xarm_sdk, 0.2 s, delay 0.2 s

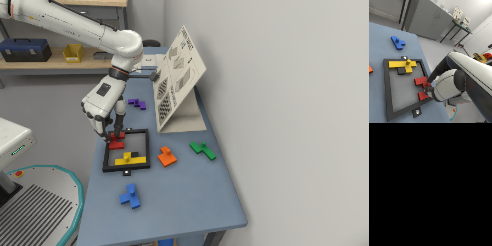R 517 239 840, 2 -4 -100, -21 -98 4, 2, tips 22 51 176, 23 84 178, 9 63 89, -15 61 79, -31 60 72. Base. Camera 887 -137 1352, -22 71 -67, 93 36 7
arm.set_servo_cartesian([516.7, 239.1, 840.2, 177.9, -1.5, -11.9])
arm.set_gripper_position(11)
arm.move_thumb(21.7, 50.8, 176.3)
arm.move_index(22.6, 84.3, 177.6)
arm.move_middle(9.1, 63.4, 88.9)
arm.move_ring(-14.6, 61.1, 79.0)
arm.move_little(-31.3, 59.6, 71.9)
base.move(0.0, 0.0, 0.0)

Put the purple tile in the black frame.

arm.set_servo_cartesian([516.6, 238.9, 847.0, 177.9, -1.5, -11.9])
arm.set_gripper_position(31)
arm.move_thumb(21.7, 47.3, 176.2)
arm.move_index(22.5, 84.4, 177.7)
arm.move_middle(9.2, 62.1, 99.5)
arm.move_ring(-14.6, 57.9, 88.4)
arm.move_little(-30.5, 56.4, 79.2)
base.move(-0.2, 0.1, 0.0)
